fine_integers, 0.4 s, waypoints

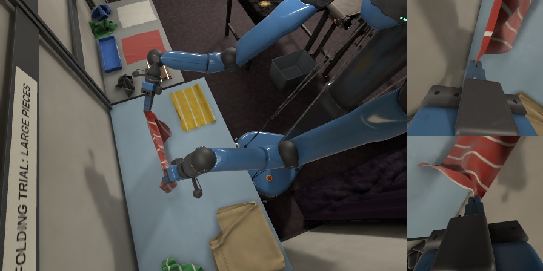R 736 -263 1078, 51 53 -68, 33 61 72, 3. L 734 92 1105, 64 -11 -76, -77 -8 -63, 3. Base. Camera 626 282 1826, -11 -39 -91, -94 34 -4
73564,-26334,107755,7341,24756,9981,259,73421,9224,110506,-18973,18257,-8070,252,0,0,0

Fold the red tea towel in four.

71237,-23918,104630,7214,25146,9931,244,71123,11633,107442,-19289,18592,-7465,0,5,13,2
